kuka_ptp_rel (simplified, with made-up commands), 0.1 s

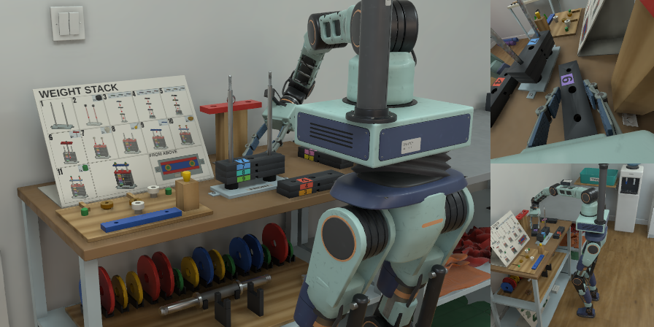R joints 24 89 -5 38 -140 -95 34, 555 -75 31, -24 76 -60, 95 30 0, 54. Torso joints 430. Base. Camera -869 951 502, 79 -55 -27, -57 -82 0

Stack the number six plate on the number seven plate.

PTP_REL {A1 -0.12, A2 -0.66, A3 -0.04, A4 1.04, A5 0.02, A6 0.30, A7 -0.23}
GRIP(44.6)
